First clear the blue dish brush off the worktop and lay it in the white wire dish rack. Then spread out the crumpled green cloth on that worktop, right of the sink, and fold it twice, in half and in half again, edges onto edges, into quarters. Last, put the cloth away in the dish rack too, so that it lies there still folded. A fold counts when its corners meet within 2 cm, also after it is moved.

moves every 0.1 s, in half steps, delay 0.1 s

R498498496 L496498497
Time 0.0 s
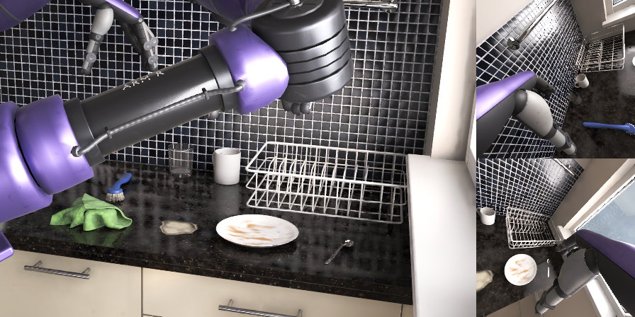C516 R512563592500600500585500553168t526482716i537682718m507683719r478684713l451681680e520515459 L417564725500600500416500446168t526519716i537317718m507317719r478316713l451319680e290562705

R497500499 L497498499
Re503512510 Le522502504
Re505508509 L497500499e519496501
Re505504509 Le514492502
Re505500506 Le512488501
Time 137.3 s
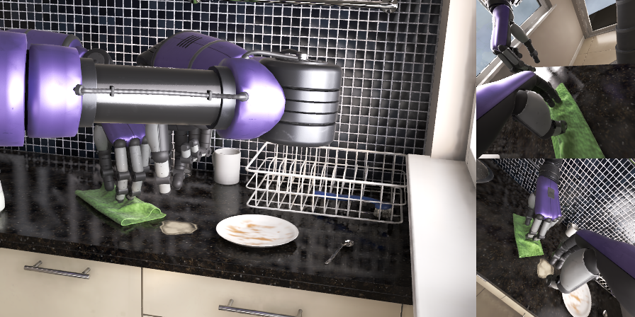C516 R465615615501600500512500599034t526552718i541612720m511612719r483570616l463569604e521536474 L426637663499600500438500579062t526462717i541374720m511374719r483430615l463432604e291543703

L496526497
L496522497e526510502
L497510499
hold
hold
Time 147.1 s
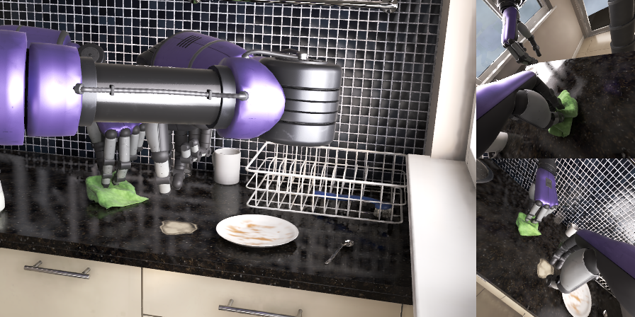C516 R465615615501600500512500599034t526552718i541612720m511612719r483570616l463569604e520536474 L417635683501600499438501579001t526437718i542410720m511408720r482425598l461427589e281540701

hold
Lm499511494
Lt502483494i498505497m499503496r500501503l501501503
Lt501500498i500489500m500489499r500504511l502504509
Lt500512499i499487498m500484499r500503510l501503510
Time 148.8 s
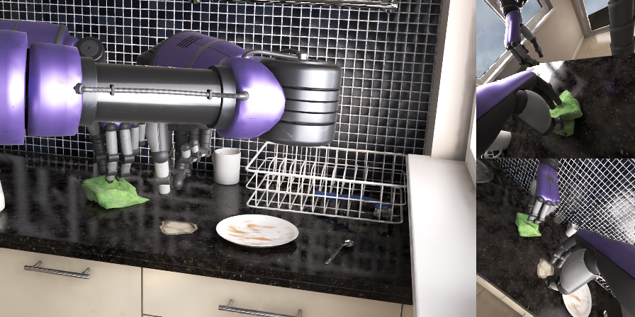C516 R464616616500600500512500599043t526547718i541616720m511617719r483570616l463569604e520536476 L416627685500600500437500577044t526453718i541383720m511383719r483430615l463431604e279537701

R477504521500510500500 L484458526500476500500
R475504522500512500500 L485478524498466501500
R475504525502514499500e480522540 L486488525498462501500
R471504526502514499500 L486488525500464500500
R467506528501514497500 L484488529501464497500
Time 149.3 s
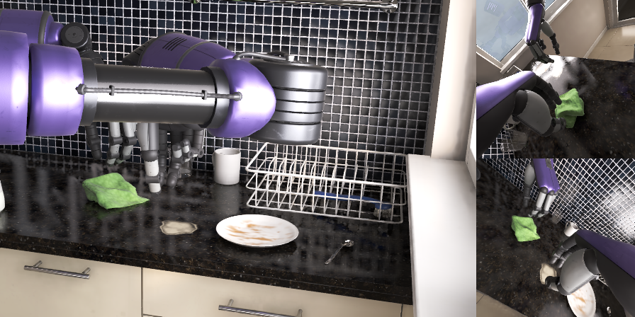C516 R458617623499600500524500597044t526547718i541617720m511617719r483570616l463569604e515539485 L412620692499600500417499555044t526453718i541383720m511383719r483430615l463431604e268534698

R467504531501514497500 L484488531501464497500
R467504531500514500500 L483490532501464497500
R468504530500514500500 L485490528502464499500
R470506529502514499500 L484488529502464499500
R468506530504514498500 L485486528502464499500
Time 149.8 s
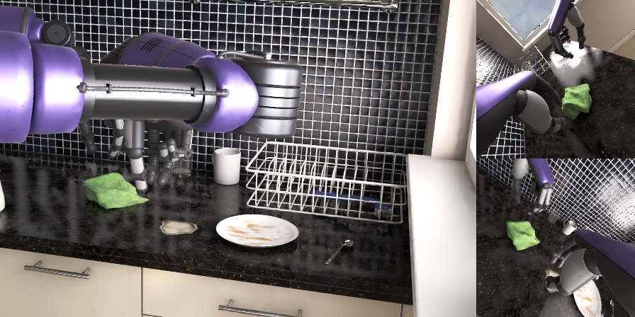C516 R450619631499600499537501593044t526547718i541617720m511617719r483570616l463569604e508540499 L409618700499600500403499523044t526453718i541383720m511383719r483430615l463431604e257531693

R469506527502512499500 L485488528501466497500
R472504524501512497500 L485490524502470499500
R481502519501510497500 L490492519502478499500
R484500513502506499500 L492494511502486499500
R493500504 L496496505502492499500
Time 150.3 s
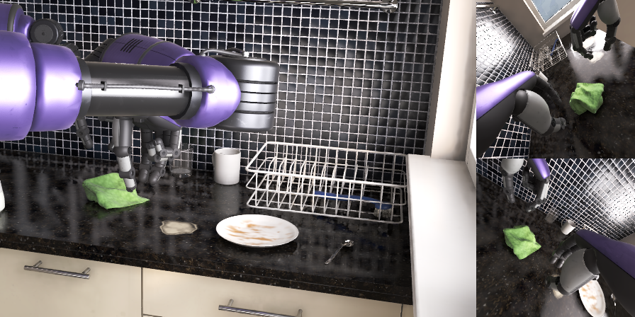C516 R444620638500600499547501588044t526547718i541617720m511617719r483570616l463569604e500540509 L406616707500600500400500497044t526453718i541383720m511383719r483430615l463431604e251530690

hold
hold
hold
R482504514502502499500
R465508532502506499500e469524532
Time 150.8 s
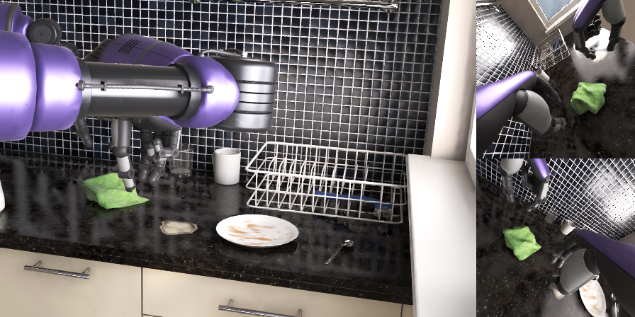C516 R443621639500600500548500588044t526547718i541617720m511617719r483570616l463569604e499541510 L406616707500600500400500496044t526453718i541383720m511383719r483430615l463431604e250530690

R448512547504508498500
R440514558504510495500
R438516562506510495500
R437518560507512496500
R442526557507510496500e431532550
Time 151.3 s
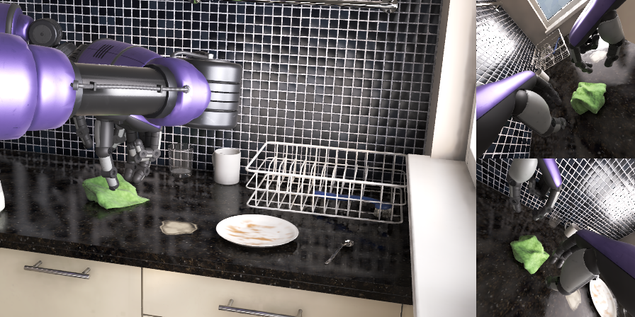C516 R429626654501600502556498583044t526547718i541617720m511617719r483570616l463569604e482544526 L406616707500600500400500496044t526453718i541383720m511383719r483430615l463431604e251530690

R450536551507506496500e437542540
R468540535e458554520
R484540517e479568499
R496534505e494560489
R497532499
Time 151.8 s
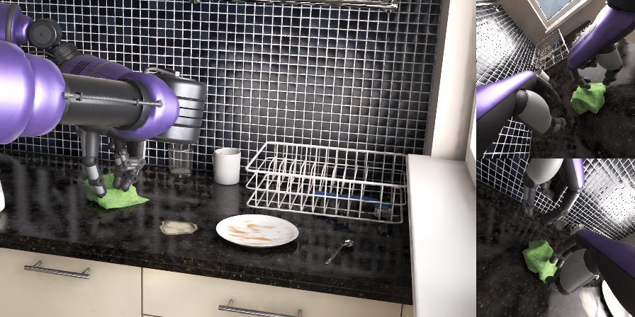C516 R422636663503600503558496581044t526547718i541617720m511617719r483570616l463569604e470556533 L406616707500600500400500496044t526453718i541383720m511383719r483430615l463431604e250530690

R497528499
R497526499
R497514499
hold
Ri500501500
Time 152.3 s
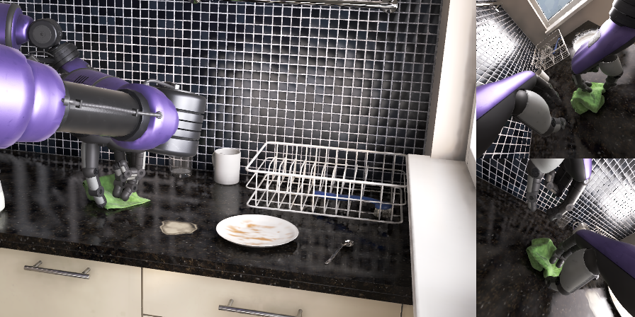C516 R422641663503600505558494581043t526547718i541616720m511617719r483570616l463569604e470559531 L406616707500600500400500496044t526453718i541383720m511383719r483430615l463431604e251530690

L497498499
Rt500505500i500496500m500496500
Ri500495500m500495500
hold
Rt500504500i500494500m500495500
Ri500495500m500495500
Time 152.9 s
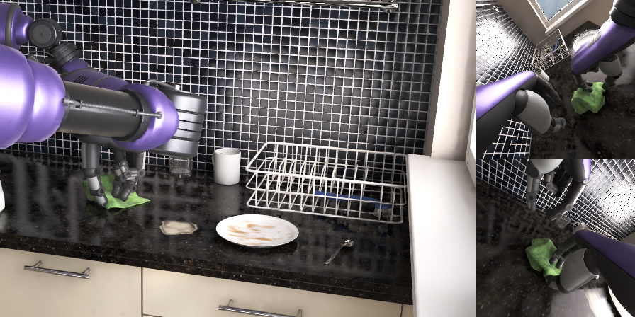C516 R422641663503600505558494581034t527552718i541612719m511612719r483570616l463569604e470559531 L406616707500600500400500496044t526453718i541383720m511383719r483430615l463431604e250530690

Rt500504500i500494500m500495500
Rt500504500i500494500m500495500
Rt500504500i500494500m500495500
Rt499504500i500494500m500495500
Rt499504500i500493499m500495500
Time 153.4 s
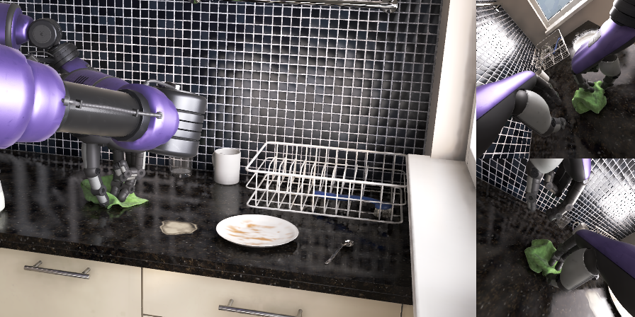C516 R422641663503600505558494581020t527558718i542604720m511604719r483570616l463569604e471559531 L406616707500600500400500496044t526453718i541383720m511383719r483430615l463431604e250530690

Rt500504500i500493499m500495500
Rt500504500i500493500m500495500
Rt500504500m500495500
Rt500504500i500494500m500495500
Rt500505500i499493499m500495500
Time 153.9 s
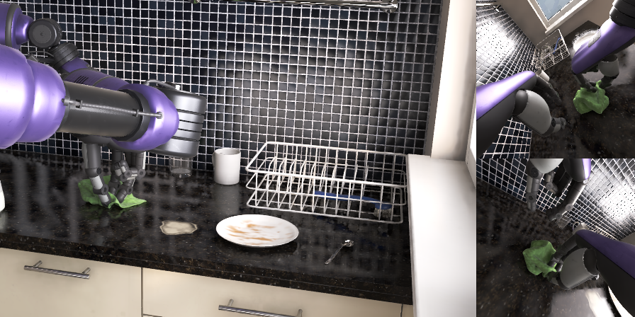C516 R422641663503600505558494581007t526563718i542596720m511596719r483570616l463569604e471559531 L406616707500600500400500496044t526453718i541383720m511383719r483430615l463431604e250530690

Rt500505500i499493499m500495500
Rt500506500i499494500m500495500
Rt500507499i500499499m500494499
Rt501512497i499493498m500495498r500500498l500500499
Rt502521493i497489496m499490495r500500495l500500496
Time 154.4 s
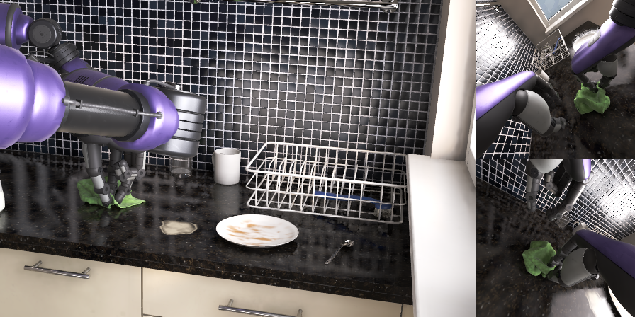C516 R422641663502600505558494581000t526565719i542591721m511591721r483570616l463569604e471559531 L406616707500600500400500496044t526453718i541383720m511383719r483430615l463431604e250530690

Rt503528490i496485495m499487493r500500495l501501495
Rr500500495l502501496
Rr500500495l501501496
Rr500501495l501501496
Rr500501495l500501496
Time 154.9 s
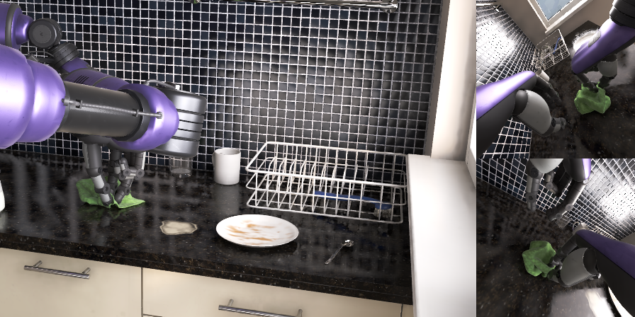C516 R422641663502600505558494581000t526566719i542590720m512591720r483570609l463570597e470559531 L406616707500600500400500496044t526453718i541383720m511383719r483430615l463431604e250530690

Rr500501495l500501496
Rr499501495l500501496
Rr499501495l500501496
Rr499501496l500501497
Rr500502497l500502497
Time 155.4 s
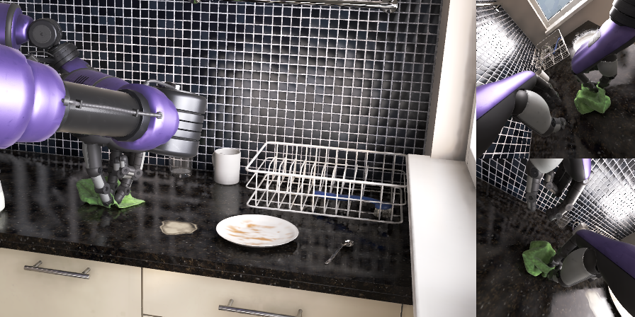C516 R422641663502600505558494581000t526566719i542590720m512591720r483571601l462572591e470559531 L406616707500600500400500496044t526453718i541383720m511383719r483430615l463431604e250530690

hold
Rr500503499
Rr499503499
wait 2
R498484496
R497466495r500501499
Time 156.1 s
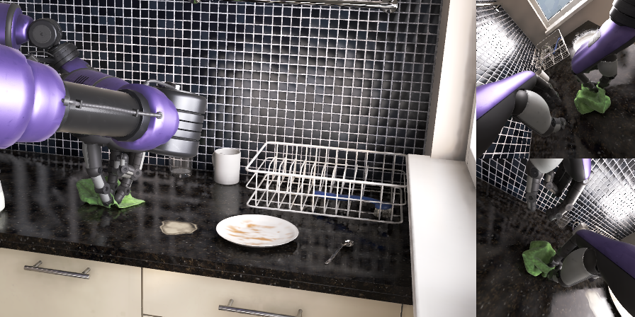C516 R422641663502600505558494581000t526566719i542590720m512591720r482575598l461574589e471558531 L406616707500600500400500496044t526453718i541383720m511383719r483430615l463431604e250530690

R499452494
R499446494e507484501
R502440495e507482501
R503438492e509478500
R503446494
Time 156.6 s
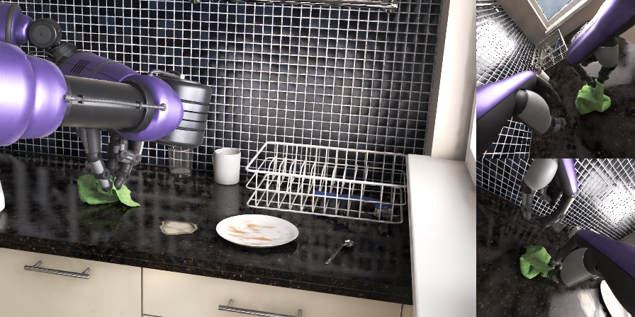C516 R422627662503600506558494581000t526566719i542590720m512591720r483575598l461574589e473551531 L406616707500600500400500496044t526453718i541383720m511383719r483430615l463431604e250530690

R502460495
R498478496
hold
hold
hold
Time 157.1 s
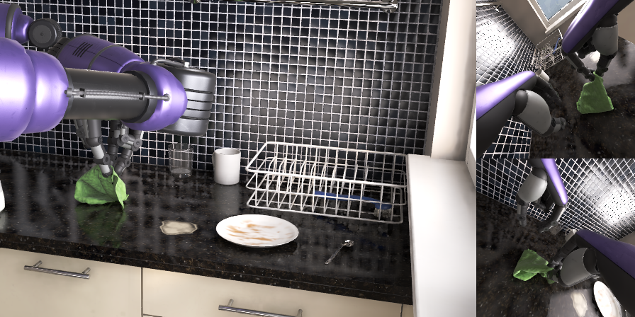C516 R422621661502600505558495581000t526566719i542590720m512591720r483575598l461574589e474548532 L406616707500600500400500496044t526453718i541383720m511383719r483430615l463431604e250530690

hold
hold
hold
hold
hold
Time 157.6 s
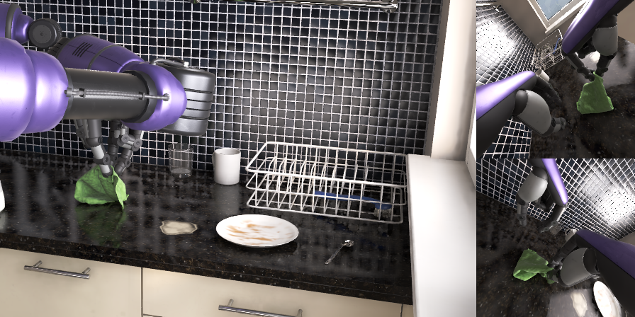C516 R423620661503600505558495581000t526566719i542590720m512591720r483575598l461574589e474548532 L406616707500600500400500496044t526453718i541383720m511383719r483430615l463431604e250530690

R503480492
R506462486
R512446480
R512444476e527462486
R518448470e536444479
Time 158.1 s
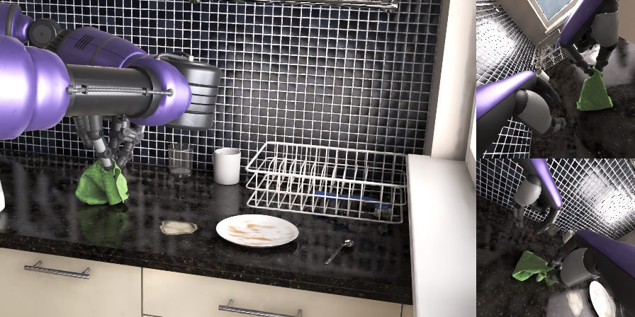C516 R425612658503600506558494581000t526566719i542590720m512591720r483575598l461574589e479542529 L406616707500600500400500496044t526453718i541383720m511383719r483430615l463431604e250530690

R524456465
R528470458
R530482455
R532494454
R530498455
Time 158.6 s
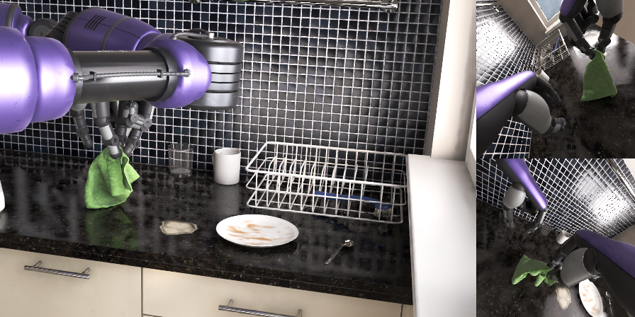C516 R432604648503600507558493581000t526566719i542590720m512591720r483575598l461574589e490534521 L406616707500600500400500496044t526453718i541383720m511383719r483430615l463431604e250530690

R527500461
R521498471e525514474
R510498484
R501500493
hold
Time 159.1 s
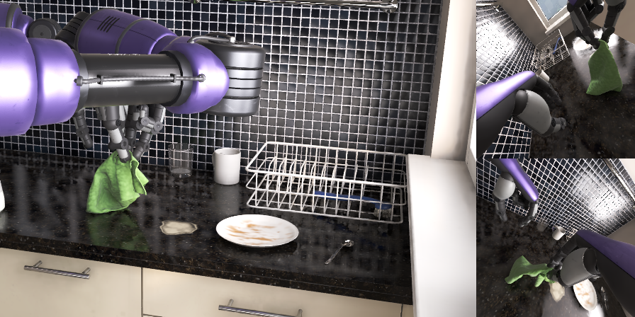C516 R438604641502600506558494581000t526566719i542590720m512591720r483575598l461574589e495535515 L406616707500600500400500496044t526453718i541383720m511383719r483430615l463431604e250530690

hold
hold
hold
hold
hold
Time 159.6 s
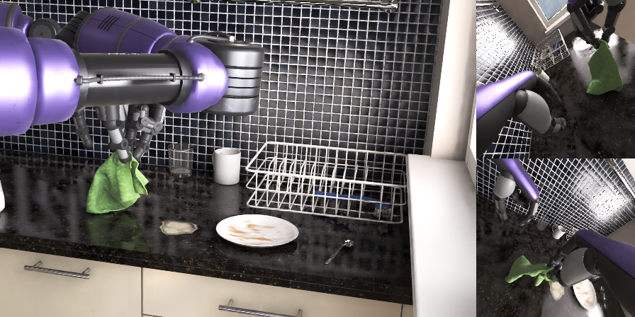C516 R438604640503600505558495581000t526566719i542590720m512591720r483575598l461574589e495535516 L406616707500600500400500496044t526453718i541383720m511383719r483430615l463431604e250530690

hold
hold
hold
hold
hold
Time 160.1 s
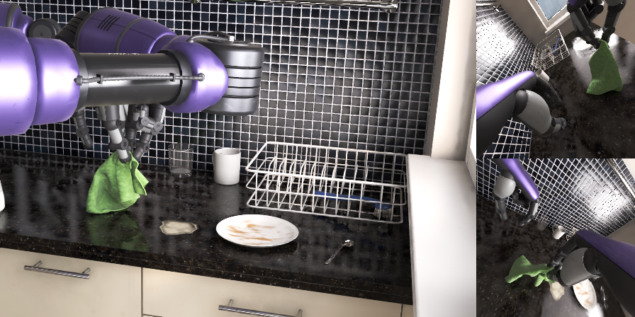C516 R438604640503600505558495581000t526566719i542590720m512591720r483575598l461574589e495535516 L406616707500600500400500496044t526453718i541383720m511383719r483430615l463431604e250530690

hold
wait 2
R506510486500498500500
R516520469500496500500
R523528461500494500500
R525530457500494500500
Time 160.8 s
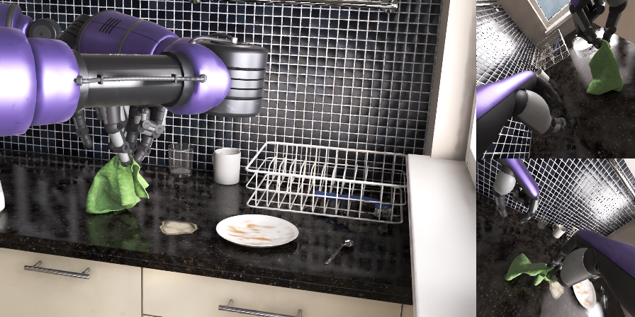C516 R440607637503600505556494582000t526566719i542590720m512591720r483575598l461574589e499537511 L406616707500600500400500496044t526453718i541383720m511383719r483430615l463431604e250530690

R525532457500494500500
R522534459498494501500
R521534462498494501500
R520532465498494501500e528532454
R518532466496496502500
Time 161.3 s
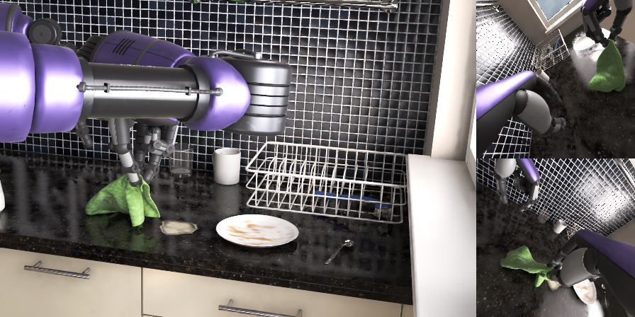C516 R447616626503600506551493586000t526566719i542590720m512591720r483575598l461574589e508542498 L406616707500600500400500496044t526453718i541383720m511383719r483430615l463431604e250530690

R516532467498496501500
R515528472498496501500
R512524476498496501500
R504512487
R499502494497500499500
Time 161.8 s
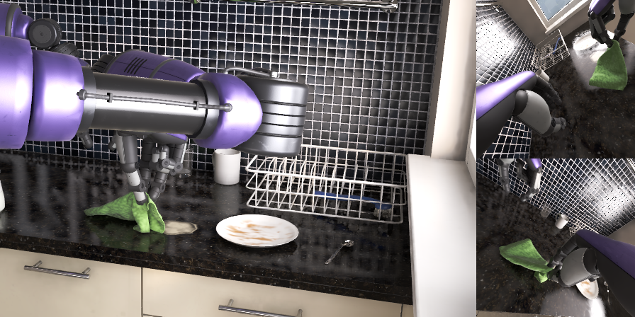C516 R451624619502600506547494588000t526566719i542590720m512591720r483575598l461574589e512546490 L406616707500600500400500496044t526453718i541383720m511383719r483430615l463431604e250530690

Rt502527491
hold
hold
R510494488
R517488477
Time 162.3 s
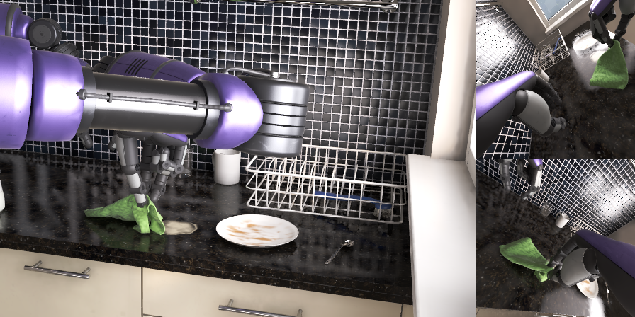C516 R451624618502600505548495588000t526566719i542590720m512591720r483575598l461574589e512545490 L406616707500600500400500496044t526453718i541383720m511383719r483430615l463431604e250530690

R523486470
R522486468
R520488474
R516490478
R509494486
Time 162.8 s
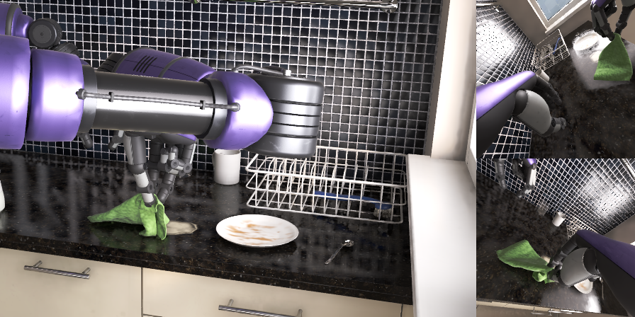C516 R458621612502600506547494588000t526566719i542590720m512591720r483575598l461574589e517543482 L406616707500600500400500496044t526453718i541383720m511383719r483430615l463431604e250530690

hold
hold
hold
hold
hold
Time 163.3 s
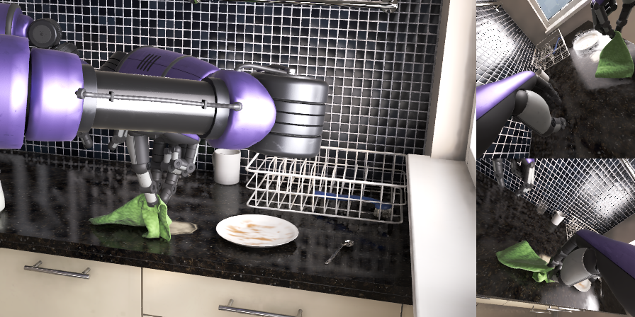C516 R458621611502600505548495588000t526566719i542590720m512591720r483575598l461574589e517543481 L406616707500600500400500496044t526453718i541383720m511383719r483430615l463431604e250530690

R497498499 L504502478
R497498499500498500500 L512506453499498503500
R497498499500496500500 L519510429
R499498498502496499500 L526512416502496504500
R495500498502496499500 L526514407502496504500
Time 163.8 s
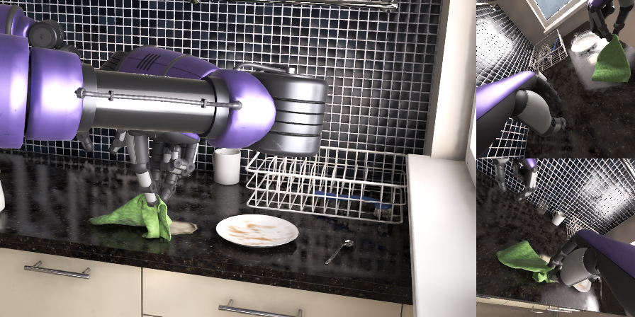C516 R459621611502600505546495589000t526566719i542590720m512591720r483575598l461574589e517542481 L409617696499600500400499494044t526453718i541383720m511383719r483430615l463431604e254531692

R493500499500496500500 L527514405499498503500e570516531
R496500500500496500500 L527514405499498503500e575516531
R497498499500496500500 L529514404499498503500e582518532
R496500497501496502500 L528514402497498504500
R496498497501494502500 L529514404496498502500
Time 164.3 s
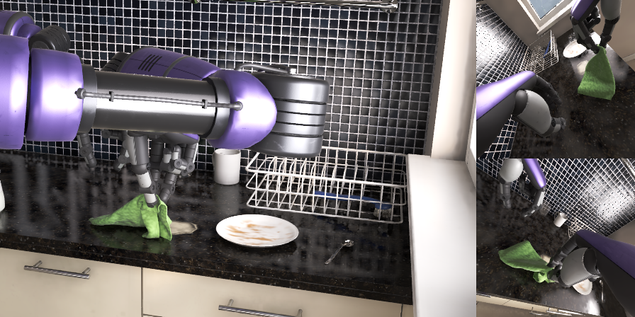C516 R458621611502600505543495590000t526566719i542590720m512591720r483575598l461574589e518542480 L417622671495600500401496489044t526453718i541383720m511383719r483430615l463431604e268534698

R495500498500494500500 L527516405498498501500
L526516407499498503500
R496500500500496500500 L523518411
R496500500 L521520415498500501500e598524514
R496500500 L514526423
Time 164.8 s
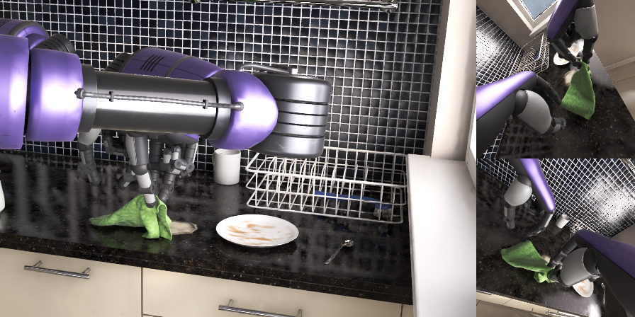C516 R457622611502600505539495592000t526566719i542590720m512591720r483575598l461574589e518542479 L425627646493600500401494486044t526453718i541383720m511383719r483430615l463431604e289540703

R493500499 L508528433499500498500
R493500499 L502534438498502496500
R494502501 L501536445499502494500
R496500500 L499534460
L499530476500502496500
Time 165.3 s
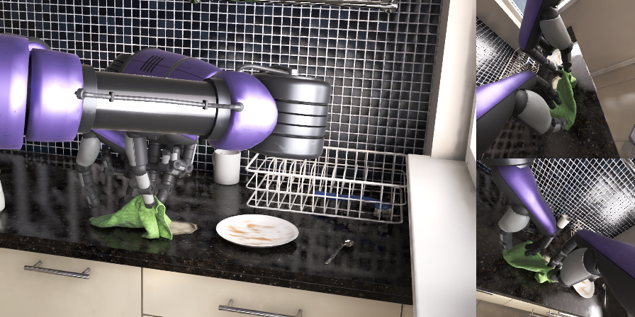C516 R457622611502600505539495592000t526566719i542590720m512591720r483575598l461574589e518543480 L427635630496600500401496485044t526453718i541383720m511383719r483430615l463431604e301549703

L498526488499502494500
L495524494
L495516498498500496500
R497500499
hold
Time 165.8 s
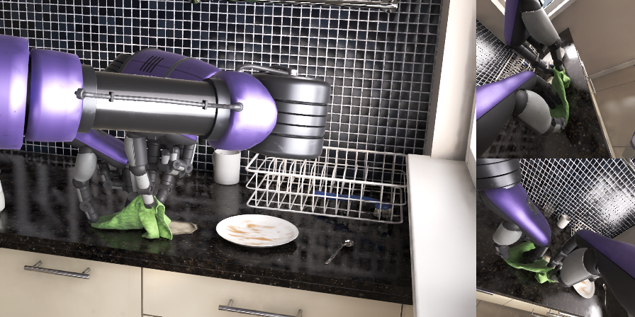C516 R456622611502600505539495592000t526566719i542590720m512591720r483575598l461574589e518543480 L427641628500600500401500486044t526453718i541383720m511383719r483430615l463431604e299552702

hold
L499502498
hold
hold
L497502499
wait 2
